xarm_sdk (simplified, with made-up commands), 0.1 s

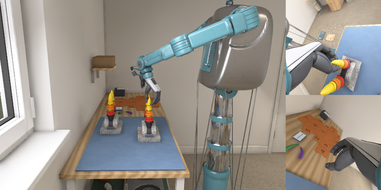R 471 -429 241, 0 0 -100, -10 -99 0, 40, tips 15 19 125, 24 74 126, 6 74 126. L 440 47 239, 23 -15 -96, 82 -50 27, 17, tips 15 -30 125, 24 -62 126, 6 -62 125. Base. Camera 514 1286 573, -3 -97 -23, -100 2 1
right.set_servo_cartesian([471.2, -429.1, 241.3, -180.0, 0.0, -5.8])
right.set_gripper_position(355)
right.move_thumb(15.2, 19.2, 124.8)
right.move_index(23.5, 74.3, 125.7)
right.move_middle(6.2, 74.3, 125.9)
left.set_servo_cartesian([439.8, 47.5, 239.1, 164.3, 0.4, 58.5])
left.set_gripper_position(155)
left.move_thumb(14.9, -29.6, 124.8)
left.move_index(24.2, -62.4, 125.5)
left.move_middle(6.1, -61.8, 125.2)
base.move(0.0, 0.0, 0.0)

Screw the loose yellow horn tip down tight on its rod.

right.set_servo_cartesian([470.9, -429.0, 241.2, -180.0, 0.0, -5.8])
right.set_gripper_position(358)
right.move_thumb(15.3, 18.9, 124.8)
right.move_index(23.5, 74.5, 125.7)
right.move_middle(6.1, 74.4, 125.8)
left.set_servo_cartesian([440.0, 48.6, 239.1, 163.8, 0.1, 60.5])
left.set_gripper_position(163)
left.move_thumb(14.9, -28.6, 124.8)
left.move_index(24.3, -63.3, 125.5)
left.move_middle(6.1, -62.8, 125.2)
